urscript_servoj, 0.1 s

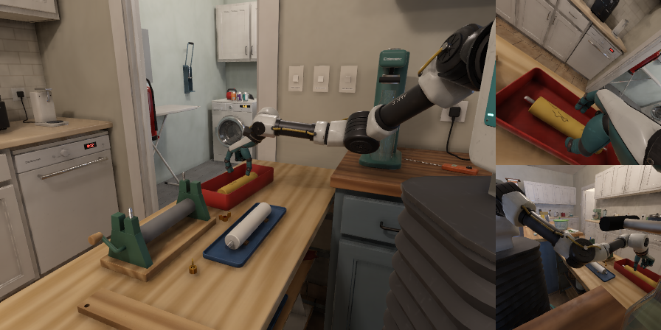R joints 22 50 67 37 -58 14, 481 -650 890, 0 0 -100, 87 -49 0, 58, tips 15 11 124, 23 83 125, 6 84 125, -10 40 66, -22 39 60. Torso joints 371. Base. Camera 425 432 1243, 2 -96 -29, -100 -2 0
servoj([0.3783, 0.8742, 1.1663, 0.6519, -1.0177, 0.2438])
rq_move(102)
set_thumb([0.015, 0.011, 0.124])
set_index([0.023, 0.083, 0.125])
set_middle([0.006, 0.084, 0.125])
set_ring([-0.010, 0.040, 0.066])
set_little([-0.022, 0.039, 0.060])
set_torso([0.371])
set_base([0.000, 0.000, 0.0000])

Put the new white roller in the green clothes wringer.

servoj([0.1994, 0.9083, 1.4402, 0.6239, -1.0712, 0.4512])
rq_move(101)
set_thumb([0.015, 0.010, 0.124])
set_index([0.023, 0.083, 0.126])
set_little([-0.021, 0.039, 0.060])
set_base([0.000, 0.000, 0.0002])
